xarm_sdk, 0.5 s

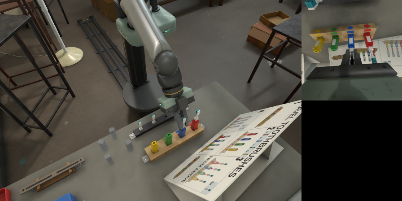R 754 -208 108, 51 0 -86, 0 100 0, 12. Camera 1018 -453 688, -56 27 -78, 50 87 -6
arm.set_servo_cartesian([754.3, -208.1, 108.4, -179.7, 30.8, -179.9])
arm.set_gripper_position(92)

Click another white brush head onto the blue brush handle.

arm.set_servo_cartesian([754.4, -207.4, 112.7, -179.8, 30.1, -179.9])
arm.set_gripper_position(0)
